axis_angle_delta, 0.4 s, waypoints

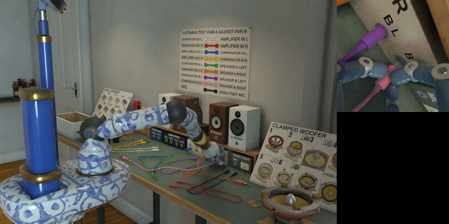R 736 -89 32, 73 0 -68, 34 -87 36, 8, tips 0 -16 133, 4 3 128, -14 8 133. Base. Camera -591 -1249 642, 63 75 -20, 77 -64 0

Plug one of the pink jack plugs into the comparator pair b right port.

position: -0.1 0.0 0.0; gripper: 1.4; thumb: 0.0 -0.4 0.0; index: 0.3 0.1 0.0; middle: -0.3 0.1 0.0
base: 0.0 0.0 0.0
